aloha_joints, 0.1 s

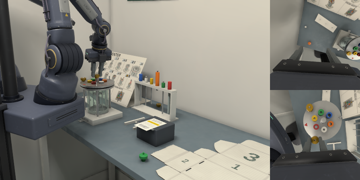R joints 101 -32 95 134 40 42 -98, 322 -148 1002, 11 23 -97, 90 -44 0, 25. L joints -18 23 -9 95 -18 66 10, 462 186 1072, 0 0 -100, -13 -99 0, 82. Torso joints 567. Base. Camera -710 -932 1290, 84 47 -27, 49 -87 0
[-0.306, 0.408, -0.153, 1.666, -0.316, 1.146, 0.172, 0.74, 1.765, -0.555, 1.656, 2.338, 0.691, 0.740, -1.709, 0.23, 0.567, 0.000, 0.000, 0.000]

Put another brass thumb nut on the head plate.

[-0.306, 0.408, -0.153, 1.666, -0.315, 1.146, 0.171, 0.74, 1.835, -0.560, 1.729, 2.333, 0.713, 0.720, -1.769, 0.00, 0.567, 0.000, 0.000, 0.000]
